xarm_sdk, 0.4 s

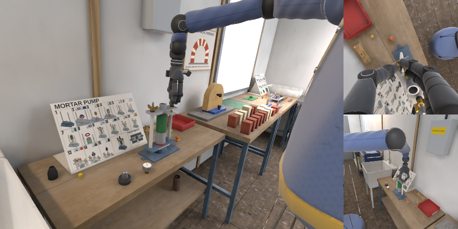R 751 -355 270, -1 0 -100, -87 49 1, 5, tips 0 -13 175, 15 5 175, -15 23 180. Base. Camera 149 401 528, 59 -74 -33, -76 -65 9
arm.set_servo_cartesian([751.2, -354.6, 270.1, 179.6, -0.1, -119.7])
arm.set_gripper_position(28)
arm.move_thumb(0.0, -13.4, 174.6)
arm.move_index(15.2, 5.1, 175.5)
arm.move_middle(-15.2, 23.0, 179.6)
base.move(0.0, 0.0, 0.0)

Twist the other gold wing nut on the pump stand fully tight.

arm.set_servo_cartesian([751.5, -352.4, 269.5, 179.8, 0.0, -98.0])
arm.set_gripper_position(31)
arm.move_thumb(0.0, -14.6, 174.8)
arm.move_index(15.2, 6.3, 175.5)
arm.move_middle(-15.2, 24.3, 179.6)
